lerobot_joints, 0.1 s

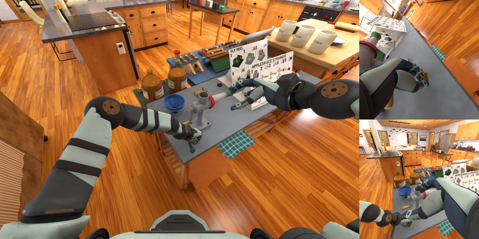R joints 120 72 106 133 66 -4 10, 436 -163 414, 17 72 -67, 98 -20 4, 64, tips 13 1 104, 20 77 105, 5 78 105, -8 33 55. L joints 102 0 47 87 18 10 -51, 504 -85 42, 0 0 -100, -64 76 0, 8, tips 14 -28 105, 20 -50 105, 5 -48 106, -8 -36 47. Torso joints 749. Base. Head 0 50. Camera 132 -2 678, 64 0 -77, 0 -100 0
{"right_j1.pos": 120.1, "right_j2.pos": 72.3, "right_j3.pos": 106.5, "right_j4.pos": 133.0, "right_j5.pos": 66.3, "right_j6.pos": -3.9, "right_j7.pos": 10.0, "right_grip.pos": 80, "right_thumb_x.pos": 12.8, "right_thumb_y.pos": 0.6, "right_thumb_z.pos": 104.2, "right_index_x.pos": 20.1, "right_index_y.pos": 77.4, "right_index_z.pos": 105.5, "right_middle_x.pos": 5.3, "right_middle_y.pos": 77.5, "right_middle_z.pos": 105.0, "right_ring_x.pos": -8.4, "right_ring_y.pos": 33.5, "right_ring_z.pos": 55.0, "left_j1.pos": 101.6, "left_j2.pos": 0.3, "left_j3.pos": 46.5, "left_j4.pos": 87.4, "left_j5.pos": 17.8, "left_j6.pos": 10.0, "left_j7.pos": -51.2, "left_grip.pos": 10, "left_thumb_x.pos": 13.9, "left_thumb_y.pos": -28.1, "left_thumb_z.pos": 105.0, "left_index_x.pos": 20.3, "left_index_y.pos": -49.7, "left_index_z.pos": 105.3, "left_middle_x.pos": 5.3, "left_middle_y.pos": -47.7, "left_middle_z.pos": 105.5, "left_ring_x.pos": -8.3, "left_ring_y.pos": -35.8, "left_ring_z.pos": 47.0, "t1.pos": 748.8, "forward.pos": 0.0, "left.pos": 0.0, "turn_left.pos": 0.0, "pan.pos": 0.0, "tilt.pos": 49.9}

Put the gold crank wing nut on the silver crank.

{"right_j1.pos": 120.9, "right_j2.pos": 72.3, "right_j3.pos": 106.2, "right_j4.pos": 126.3, "right_j5.pos": 67.8, "right_j6.pos": -9.3, "right_j7.pos": 9.6, "right_grip.pos": 63, "right_thumb_x.pos": 12.8, "right_thumb_y.pos": 9.3, "right_thumb_z.pos": 104.2, "right_index_x.pos": 20.1, "right_index_y.pos": 70.9, "right_index_z.pos": 105.5, "right_middle_x.pos": 5.3, "right_middle_y.pos": 70.4, "right_middle_z.pos": 105.0, "right_ring_x.pos": -8.4, "right_ring_y.pos": 33.5, "right_ring_z.pos": 54.7, "left_j1.pos": 101.3, "left_j2.pos": 3.0, "left_j3.pos": 47.2, "left_j4.pos": 90.1, "left_j5.pos": 16.8, "left_j6.pos": 11.1, "left_j7.pos": -49.1, "left_grip.pos": 0, "left_thumb_x.pos": 14.5, "left_thumb_y.pos": -41.0, "left_thumb_z.pos": 100.9, "left_index_x.pos": 19.1, "left_index_y.pos": -43.4, "left_index_z.pos": 103.5, "left_middle_x.pos": 4.9, "left_middle_y.pos": -41.3, "left_middle_z.pos": 102.6, "left_ring_x.pos": -8.2, "left_ring_y.pos": -35.8, "left_ring_z.pos": 46.9, "t1.pos": 748.9, "forward.pos": 0.0, "left.pos": -0.1, "turn_left.pos": 0.0, "pan.pos": 0.1, "tilt.pos": 49.9}
